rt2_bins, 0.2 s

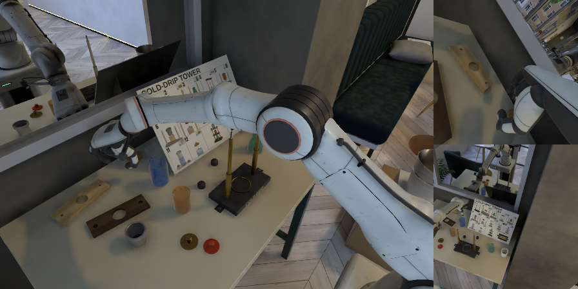R 894 90 50, 12 -16 -98, 90 43 4, 34, tips 22 28 162, 22 105 163, 9 62 106, -14 57 94, -30 56 85. Base. Camera 221 393 689, 49 -60 -64, -76 -65 2

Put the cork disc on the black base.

0 131 117 131 127 128 119 191 128 128 128 128 128 128 128 128 128 128 128 128 128 128 128 128 128 128
